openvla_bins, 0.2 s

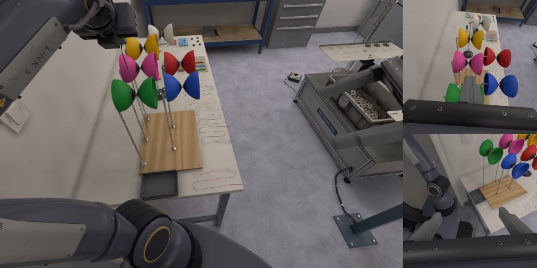R 215 -33 306, -74 28 61, 25 -72 64, 110. L -197 -234 466, -10 -15 98, 99 -10 8, 0. Camera 1556, 0 -63 -78

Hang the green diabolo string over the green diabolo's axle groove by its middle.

128 128 128 128 128 128 255 128 132 133 128 128 128 0
